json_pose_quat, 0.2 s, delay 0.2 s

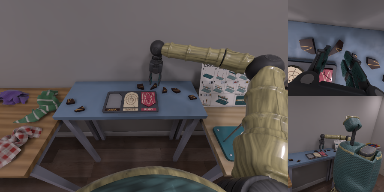R 756 -283 63, 0 1 -100, -45 -90 -1, 43. Head -16 44. Camera 130 -24 566, 69 -20 -69, -28 -96 0
{"arm": {"position": [0.756, -0.283, 0.063], "rotation": [0.003, -0.973, 0.229, 0.001], "gripper": 0.043}, "head": [-0.281, 0.763]}

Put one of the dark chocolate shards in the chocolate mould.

{"arm": {"position": [0.765, -0.289, 0.051], "rotation": [-0.001, -0.925, 0.379, -0.003]}}
